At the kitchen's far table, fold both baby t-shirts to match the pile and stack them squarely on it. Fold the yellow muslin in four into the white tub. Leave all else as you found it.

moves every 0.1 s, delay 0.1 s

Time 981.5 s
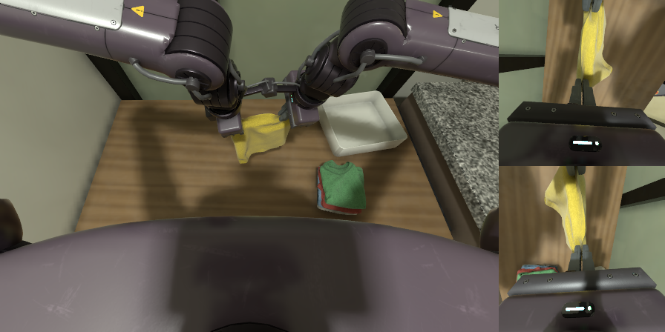C564 R519609337479592534484463591003e603541292 L488608332508592538516537408002e414517300 E500564

L500499499501500500500
hold
hold
hold
hold
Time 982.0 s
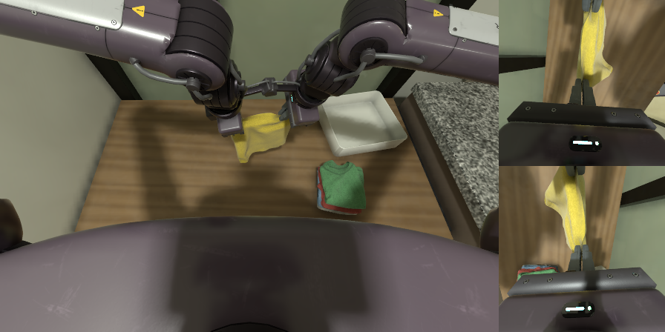C564 R519608337479592534484463592003e603541292 L488607332508592539516538409002e414517300 E500564

hold
hold
R498499498 L498500498
hold
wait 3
B500499500
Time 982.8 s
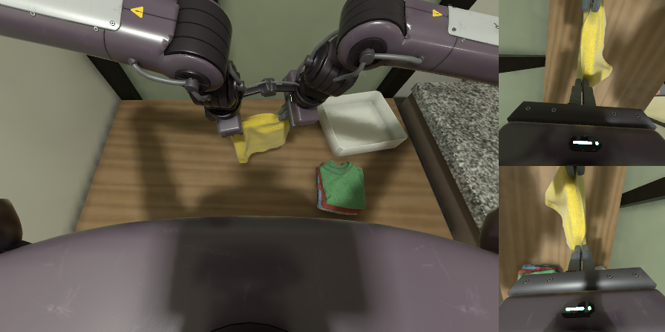C564 R518608337479592534484463592003e602541292 L487608332508592539516538409002e414517299 E500564

R499500499 B502494500
B504486501
B506477502
B508469503
B510462503
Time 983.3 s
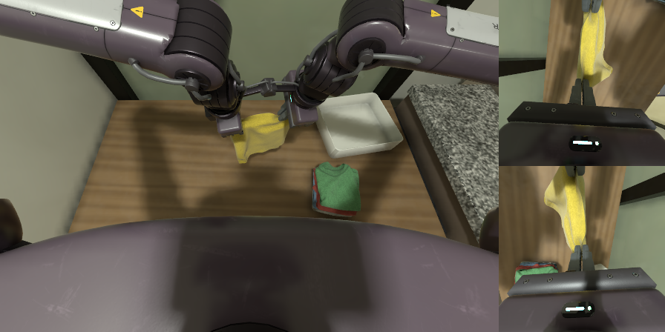C564 R519609337480592534484463591003e604541293 L488608332508592539516537409002e416517300 E500564

B511455503
B513450504
B514447505
B515443505
B515441505
